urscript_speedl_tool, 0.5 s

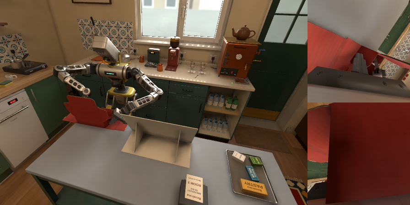R -549 742 908, -16 70 -70, 98 0 -22, 2. L -296 732 849, -75 66 -5, -64 -75 -17, 0. Base. Camera 800, 1 54 84, 100 -3 0

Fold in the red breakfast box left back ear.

speedl(in_tool([0.000, 0.000, 0.000, 0.00, 0.00, 0.00]), a=5) # right
rq_move(255) # right
speedl(in_tool([-0.024, 0.080, 0.102, -0.01, 0.32, 0.56]), a=5) # left
rq_move(255) # left
set_base([0.000, 0.000, 0.000])
